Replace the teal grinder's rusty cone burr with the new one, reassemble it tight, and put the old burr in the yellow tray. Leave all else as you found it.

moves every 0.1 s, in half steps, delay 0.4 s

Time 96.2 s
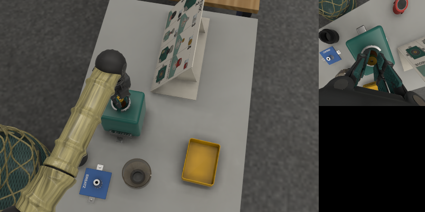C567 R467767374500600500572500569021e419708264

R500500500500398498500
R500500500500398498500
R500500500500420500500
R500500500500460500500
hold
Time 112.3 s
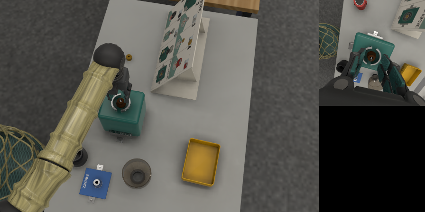C567 R467763374501600500598499481044e417701266

hold
hold
R500498502500500500468
hold
hold
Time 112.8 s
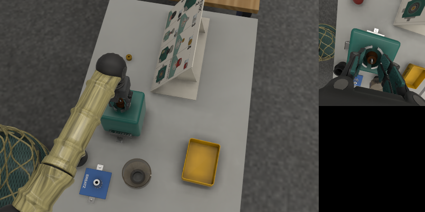C567 R467771373500600500598500480044e418704264

hold
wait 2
R500500500500500500494
hold
hold
R500482500
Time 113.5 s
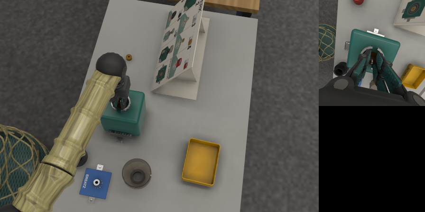C567 R467771374500600500598500480017e418704264

R500462500
R500444500
R503440496500504500500
R524446486502512500500
R549458471504522499500
R571478458506528499500
R585492450507532497500
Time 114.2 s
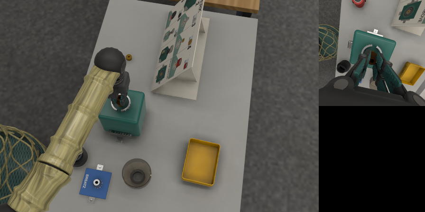C567 R467762374500600500598500479017e417701265

R591498447507534495500
R591500447505532495500
R591500447505532495500
R591504447505534495500
R591508447505534493500
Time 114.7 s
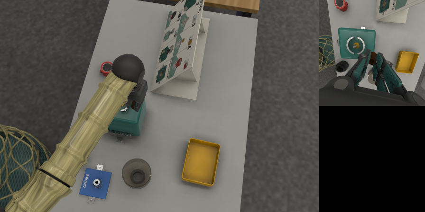C567 R484755364502600505590501457017e415700262

R591512447505534493500
R589520449505534493500
R587530451505534493500
R582540452503532492500
R580550456503532492500
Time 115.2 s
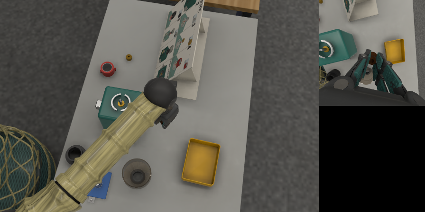C567 R508756349507599509573500432017e417704261

R571564460503534492500
R560576465503534490500
R547586473502532490500
R535594481501532492500
R522590491501530492500
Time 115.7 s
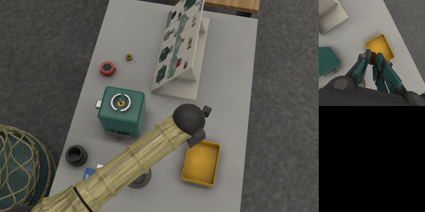C567 R530766336515598509549501413017e420712264

R511580496501526492500
R502554498501516494500
R498534500500508498500
R498514502
hold
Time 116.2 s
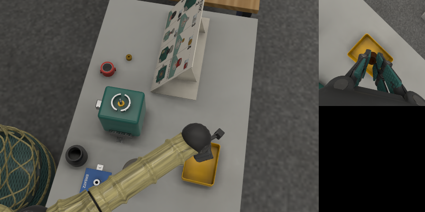C567 R540789330524597505521500402017e424722265

R500498502
hold
R500502502
R500516500
R500534500
R500548502
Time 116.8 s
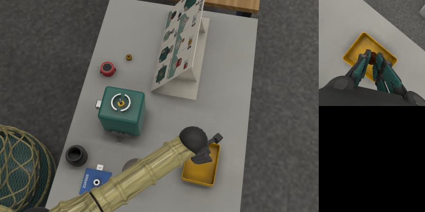C567 R540796329525597504516500401017e424725265

R498552502
R498542500
R500528500
R500516500
R498510502
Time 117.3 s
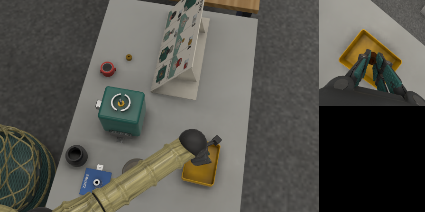C567 R541804330525597504516500401017e425728265

hold
hold
hold
R500500500
R500504500
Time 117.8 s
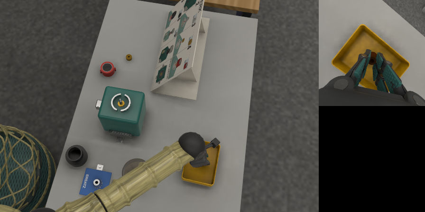C567 R540810330525597504516500401017e426732265

R500508500
R500498500
hold
hold
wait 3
R500500502500500500527
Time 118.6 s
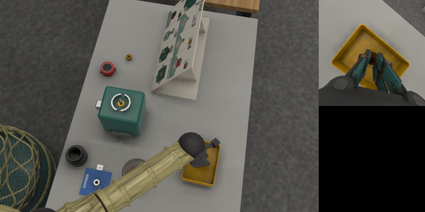C567 R541810330525597504516500401017e426732265

hold
hold
hold
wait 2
R500472500
R498444500500498500500
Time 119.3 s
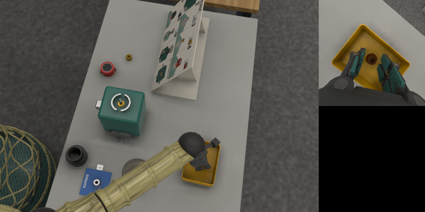C567 R541810330525597504516500401044e426732265

R490414498500488502500
R478402497499478504500
R455404489497472506500
R432418483497468508500
R412436480497466508500
R402452479497466508500
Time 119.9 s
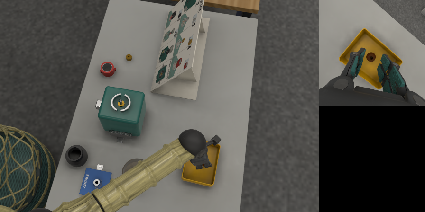C567 R540800330525597505519500402044e424727264

R394468478497466508500
R391478475497466508500
R389488475497466510500
R391492475497466510500
R390498477495466507500
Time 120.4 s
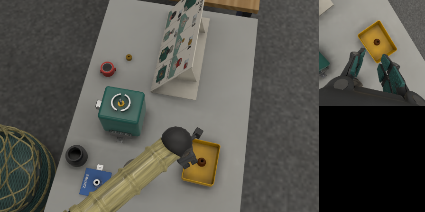C567 R521780326518598508546499411044e416714247

R388500477495466507500
R388506477495466507500
R388512477495466507500
R390520477493466507500e464510446
R392528475493466507500
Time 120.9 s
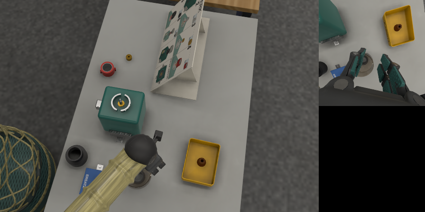C567 R492776319511599509572499430044e404709226

R398542478493466505500
R408556480493466505500
R424574484493466505500
R443584487493468503500
R467576493493476503500
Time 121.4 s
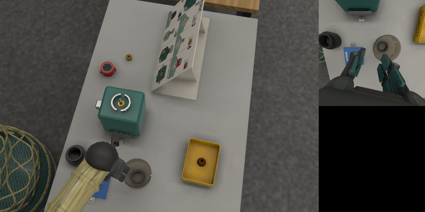C567 R462781313504600506590499456044e393710211

R484556498495484503500e512526502
R496532501498490502500e508522499
R498518502e504512499
R500506500
hold
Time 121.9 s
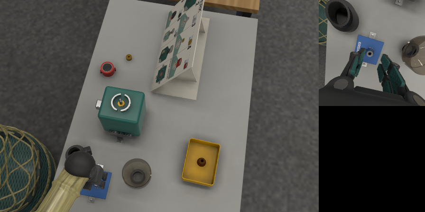C567 R445799309501600501598499483044e390717205

hold
R498510502500482500500
R498522502500464500500
R496526501500466500500
R496524501500476500500
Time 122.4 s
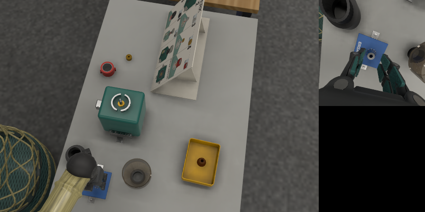C567 R444804309500600500599500487044e391719205

R498518502
R500512502500496500468
hold
hold
hold
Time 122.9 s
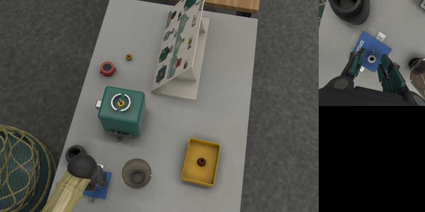C567 R444809309500600500600500509044e392722205

hold
hold
R498500500500500500494
hold
hold
R500500502
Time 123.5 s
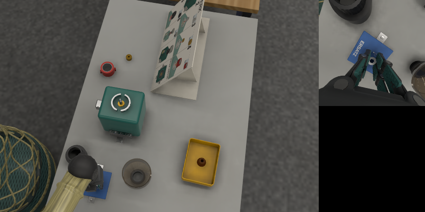C567 R444811309500600500599500511017e393723205

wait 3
R500474500
R500444502500502500500
R501414504500504500500
R501398506500506500500e486462500
R504390511500508500500e489458506
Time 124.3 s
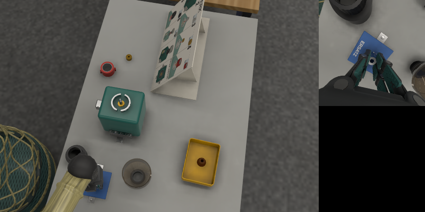C567 R443810309500600500599500511017e393723205

R505390519500510500500e494454515
R510394530500510500500
R512398538498508500500
R519404549498508502500
R523412562500508500500
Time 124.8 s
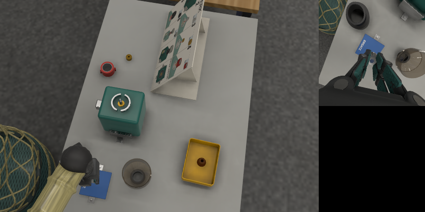C567 R444786311500600501600500506017e389714205

R527430577500508500500
R529446587500508500500
R534466596500508500500e545476588
R535480602500508498500e547486592
R535492604500508498500
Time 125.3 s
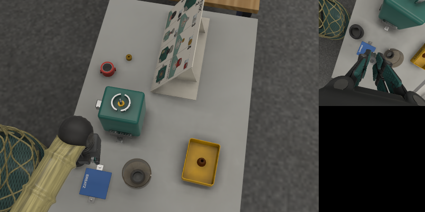C567 R449760324500600500600500498017e392700216

R535498604502510498500
R537502605502510498500
R535504600502508498500
R531510588500506498500
R524518568500506498500
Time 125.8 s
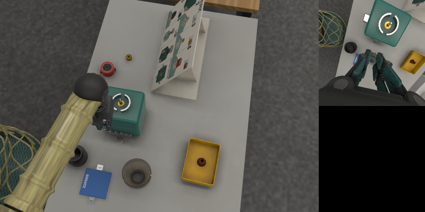C567 R458753350499600499599500490017e404693240

R514528539
R506534515
R501526504
R500514502
R500506500
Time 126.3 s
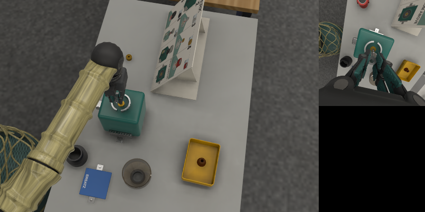C567 R466756373500600499599500483017e412693264

hold
hold
hold
hold
R500500502500502500500
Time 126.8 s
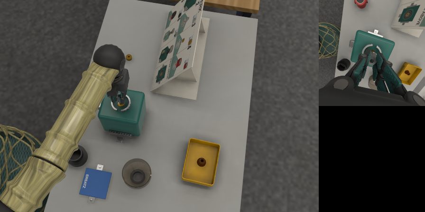C567 R467761374500600500599500483017e414695266

hold
R498504502
R498508500
R500512500
R500512500
R500512500
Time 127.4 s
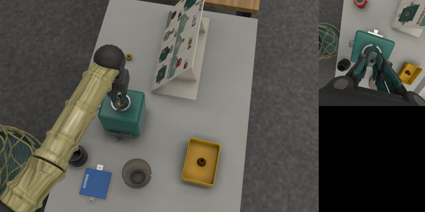C567 R467761374500600500598500482017e414695266

R500510500
R500510500
R498510500
R498510500
R500510500
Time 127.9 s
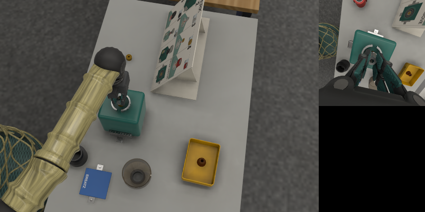C567 R467764374500600500598500482017e415696266

R500510500
R500510502
R500510502
R500510500
R498510500
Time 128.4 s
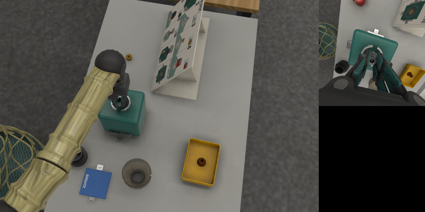C567 R467767374500600500598500482017e415698266

R498510500
R500510500
R500510500
hold
R500508500
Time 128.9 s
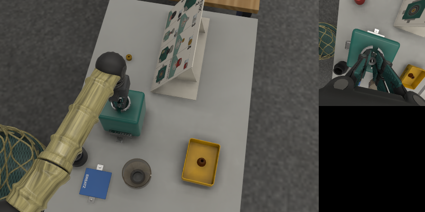C567 R467770374500600500598500482017e416699266

R500500500
hold
hold
hold
hold
hold
R500500502500500500527
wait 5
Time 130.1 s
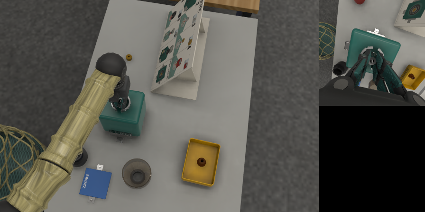C567 R467771374500600500598500482017e416699266

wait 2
R500476500
R499452504
R499442522500490500500
R499452546500480500500
R502472577500472500500
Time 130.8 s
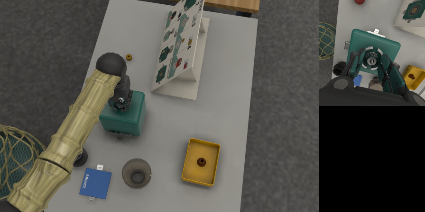C567 R467771374500600500598500482044e416699266

R501490599498468500500
R500500607498466500500
R499500609500466500500
R502502608500466498500
R502508608500466498500
